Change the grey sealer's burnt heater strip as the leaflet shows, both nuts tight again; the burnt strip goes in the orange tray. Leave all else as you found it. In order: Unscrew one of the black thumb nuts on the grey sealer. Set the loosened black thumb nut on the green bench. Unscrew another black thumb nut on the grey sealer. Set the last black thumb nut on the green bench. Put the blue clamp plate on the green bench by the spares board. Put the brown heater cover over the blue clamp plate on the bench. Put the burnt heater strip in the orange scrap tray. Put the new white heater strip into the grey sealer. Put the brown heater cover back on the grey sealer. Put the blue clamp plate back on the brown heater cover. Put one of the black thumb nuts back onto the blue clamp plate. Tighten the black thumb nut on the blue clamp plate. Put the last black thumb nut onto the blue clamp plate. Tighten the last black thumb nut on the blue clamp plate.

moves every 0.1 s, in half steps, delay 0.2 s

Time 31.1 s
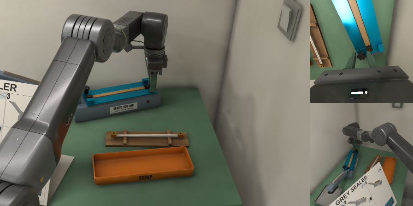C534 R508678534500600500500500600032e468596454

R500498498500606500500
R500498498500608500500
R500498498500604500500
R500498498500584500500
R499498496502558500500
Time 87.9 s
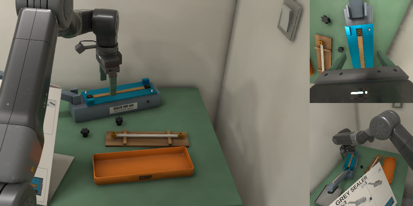C534 R471674526500600500461500592095e447574446

R502526498
R502526498
R500522498
R500514498
hold
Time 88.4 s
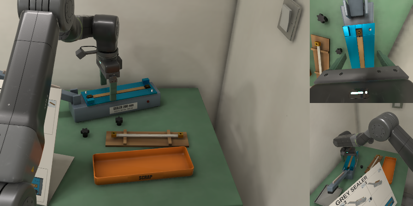C534 R471679526500600500461500592095e447576448

R501500496
R502500498500500500460
R500498498500500500460
R500498498500500500460
hold
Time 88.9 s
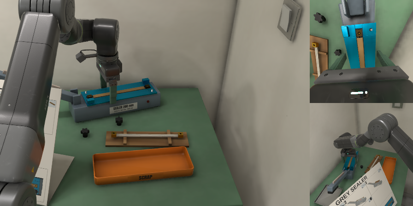C534 R471681526500600500461500592095e447577449

hold
R500498498500498502490
R500496498500498502490
R500488498500500500490
R500478498
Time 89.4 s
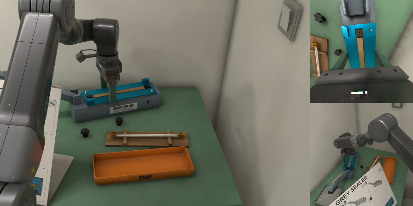C534 R471681526500600500461500592085e447577449

R502470498
R502470498
R502482498
hold
hold
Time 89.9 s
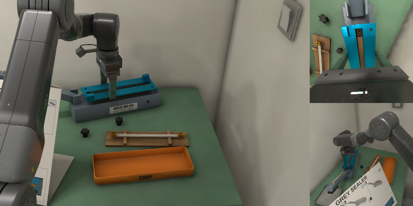C534 R471676526500600500461500592085e447575447

hold
R500496498
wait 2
R505490481
R513482464502504500500
R534474442502508500500
R556476429500510500500
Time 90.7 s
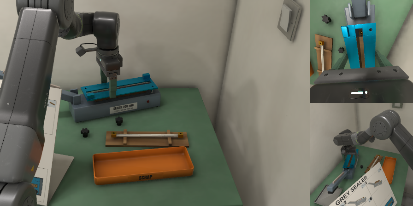C534 R472674523500600500462500592085e448571444

R579490430498514500500
R594508442498516498500
R602528463500516498500
R602544479500518500500
R593560498500516500500
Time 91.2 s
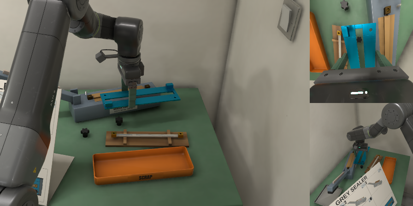C534 R495675507500600500474500597085e460565438

R581568514502514498500
R558566520502510498500
R537554519500506498500
R516538512
R504524501502500500510
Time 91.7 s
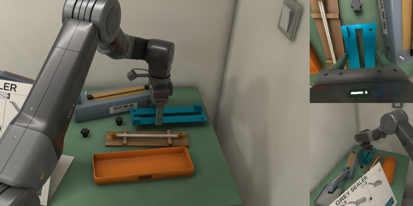C534 R513691510499600500485500599085e471579444

R500510498
hold
hold
R498498498
hold
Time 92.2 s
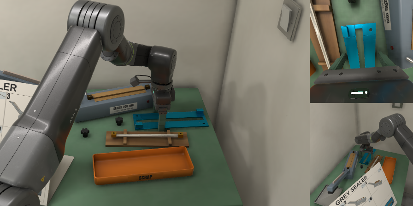C534 R515696511500600500486500599095e473585447

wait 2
R498486498
R495472497500500500460
R484456488500498500460
R471444482500494500460
R452432479500492500460
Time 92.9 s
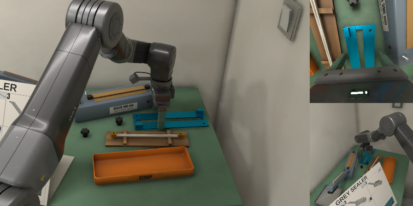C534 R513690510500600500485500599091e472580445

R435426481500488500460
R420426492500486500473
R412436505500486500500
R406454522498484500500
R407470538498484500500
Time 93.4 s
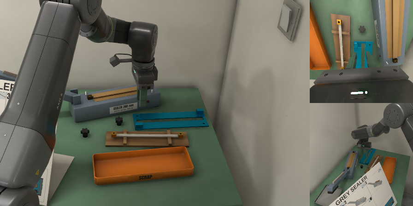C534 R497673507500600501475499597028e462566438

R415488557500486500500
R429504569500488500500
R453516566500490502500
R473522552500494502500
R490520528
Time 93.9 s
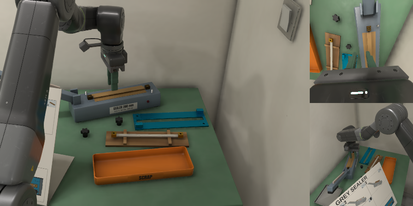C534 R474669521500600500463500593028e449567441

R499516506
R502508498
hold
hold
hold
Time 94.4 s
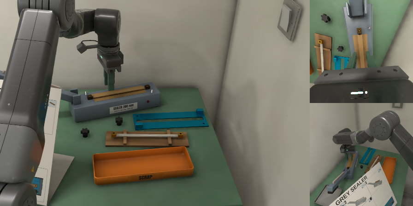C534 R472674527500600500461500592028e448574447

R502508498
R502518498
R500524498
R500526498
R500522498
R502514498
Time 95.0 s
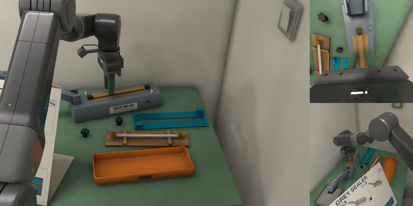C534 R472679527500600500461500592028e448577448

hold
hold
R500498498502500500472
hold
hold
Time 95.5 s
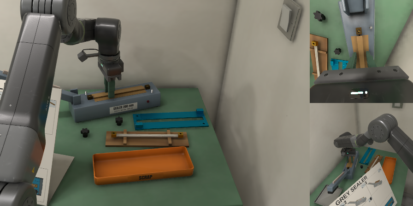C534 R472681527500600500461500592028e448578449

hold
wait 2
R499496496
R499488496
R500478498
R502472498
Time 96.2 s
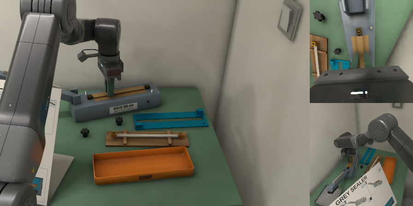C534 R472681527500600500461500592014e448577449

R502474498
R502484498
hold
hold
R513488494500502500500
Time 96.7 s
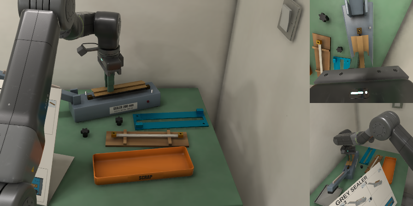C534 R472675526500600500461499592014e448575447

R530478487500504500500
R557472477500506500500
R580476468500510500500
R597492461500516500500
R603510458500518500500
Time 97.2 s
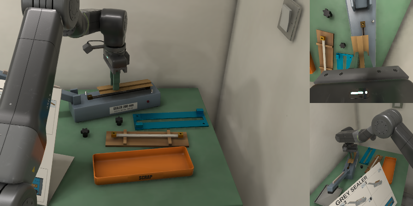C534 R481671523500600500465500594014e454572444

R601530461500520500500
R596546464500518498500
R578560470500514498500
R559566475500512500500
R536562485500508500500
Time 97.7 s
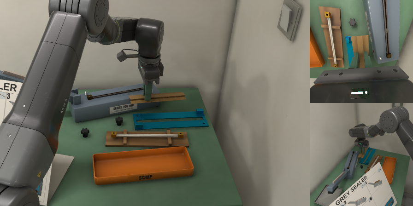C534 R509679514500600500481500598014e469577443

R515552494
R504536497
R500522498502500498513
hold
R498502498500500500500
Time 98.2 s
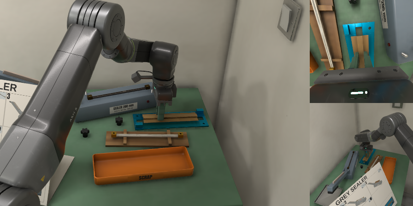C534 R516693511500600500486500599014e473584446

hold
hold
hold
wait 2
R498484498
R494466499500500500496
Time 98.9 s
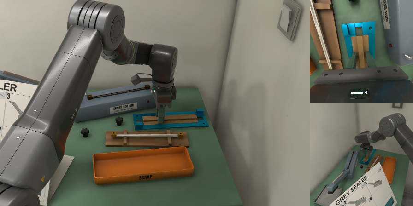C534 R516694511500600500486500599027e473584446

R482446505500498500500
R469432509500494500500
R446422516500488500500
R425420525500484500500
R410432532500482500500
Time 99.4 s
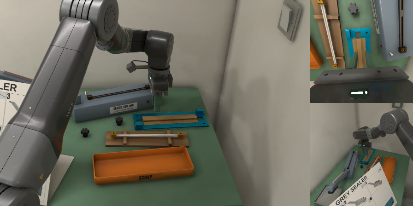C534 R511681513500600500482500598023e470578444

R400450533500482500500
R394472536500482500500
R394490536500484500500
R407510530500488502500
R431524522500492502500
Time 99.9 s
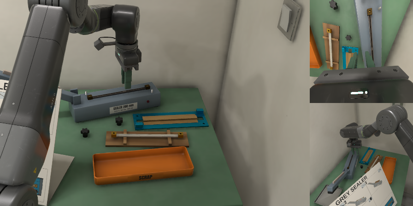C534 R484668522501600500466500594023e455570443

R465526511
R490522501
hold
hold
R500498498
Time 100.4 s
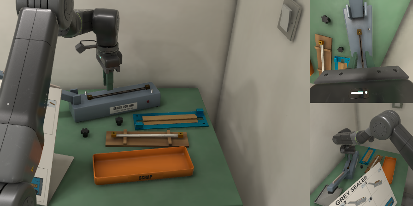C534 R471674526500600500461500592023e447574446

hold
R502500498
R502508498
R502518498
R500524498
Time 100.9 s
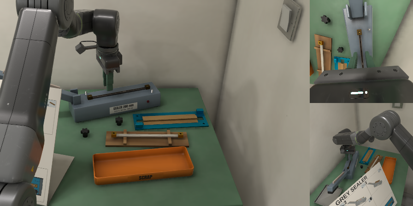C534 R471674526500600500461500592023e447574446

R500526498
R500522498
R502514498
hold
R500500498
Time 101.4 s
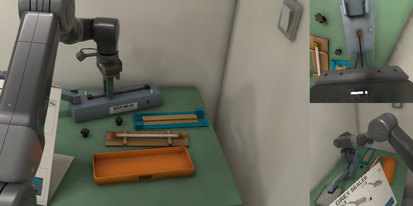C534 R471681526500600500461500592023e447577448

R500498498500500500476
hold
hold
hold
hold
hold
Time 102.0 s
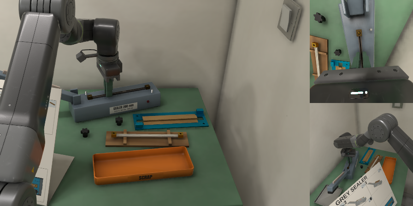C534 R471681526500600500461500592007e447577449

R500484498
R501470494
R503462481
R507464463
R514466433500504500500
R520468404500508500500
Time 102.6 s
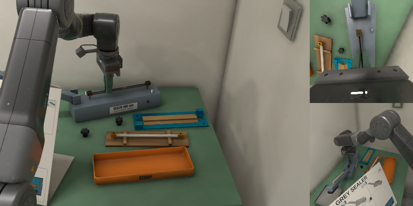C534 R471675524500600500461500592007e447573446

R523474385500508500500
R523484379498510500500
R522494377498512500500
R522502377498512500500
R524510377500510498500
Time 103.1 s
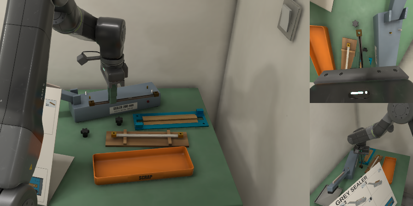C534 R478669496500600501469499595007e450555430

R523518379500510498500
R523526381498510500500
R522534388498510500500
R516542407500508500500
R512542430500504500500
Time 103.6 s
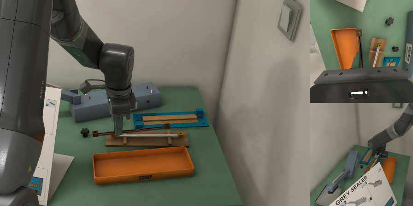C534 R485676459500600500479500598007e455543413

R506536461
R502524486
R499512496
hold
hold
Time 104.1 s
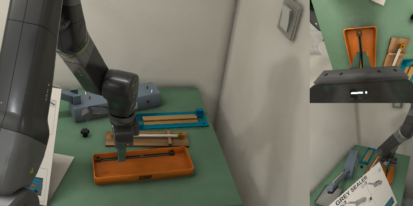C534 R487684450499600500481500598007e458544415

hold
R510504502
R521512503500502498500
R523524503
R517530504
R510532502
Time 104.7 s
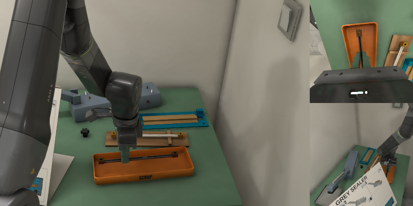C534 R490686450500600500482500598007e460546416

R504530497
R500520498
R498512498500500500516
hold
hold
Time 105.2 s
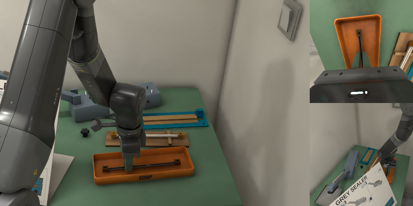C534 R492694451500600500482500598007e464552423

hold
hold
hold
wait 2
R500486498
R500472498
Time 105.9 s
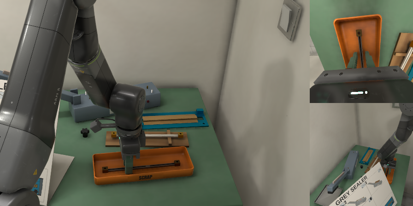C534 R492695451500600500482500598023e464552423

R500464498
R500462500
R502458514500502500500
R503454532500504500500
R507454560500508500500
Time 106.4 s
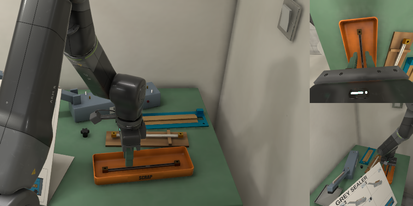C534 R492686451500600500482500598023e462548418

R511460585500510500500
R513478601500512500500
R514498605502512500500
R511518587502510500500
R507530562500508500500
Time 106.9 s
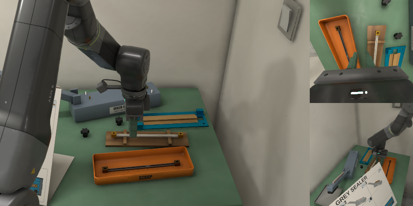C534 R495678476500600500492500600023e460551423

R502528530
R501520508502500500500
R500510498
hold
hold
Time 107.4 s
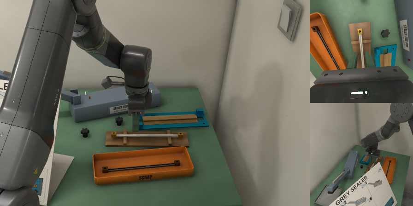C534 R496684485500600500496500600023e462558431

hold
R500508500
R498518500
R498526500
R498528500
R500522500
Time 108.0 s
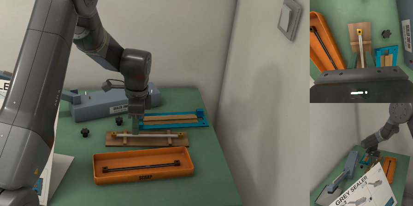C534 R496687485500600500495500600023e462559432

R500514498
hold
R500500498
R500498498500500500476
hold
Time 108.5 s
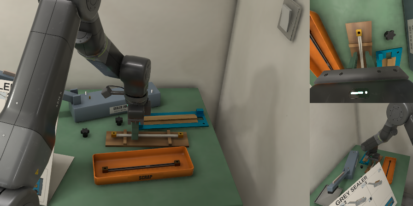C534 R496692485500600500495500600023e463562434

hold
hold
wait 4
R498486500
R497468505500498500500
R490450516500494500500
